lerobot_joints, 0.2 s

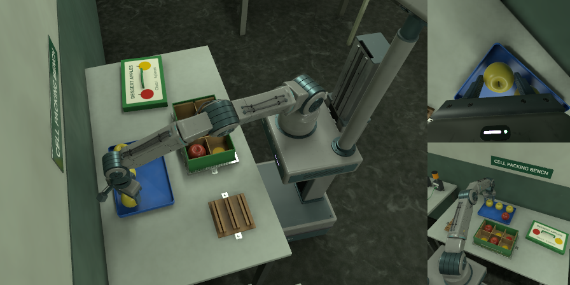R joints -23 68 -24 48 24 68 135, 737 165 55, 0 0 -100, 76 -65 0, 69. Torso joints 535. Base. Camera 552 748 1205, -12 -54 -83, -98 20 0
{"j1.pos": -22.7, "j2.pos": 67.7, "j3.pos": -23.8, "j4.pos": 48.0, "j5.pos": 23.8, "j6.pos": 68.1, "j7.pos": 134.7, "grip.pos": 63, "t1.pos": 534.6, "forward.pos": 0.0, "left.pos": 0.0, "turn_left.pos": 0.0}

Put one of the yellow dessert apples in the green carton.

{"j1.pos": -22.8, "j2.pos": 67.4, "j3.pos": -23.9, "j4.pos": 48.0, "j5.pos": 23.8, "j6.pos": 68.4, "j7.pos": 134.7, "grip.pos": 56, "t1.pos": 534.7, "forward.pos": -0.2, "left.pos": 0.0, "turn_left.pos": 0.0}
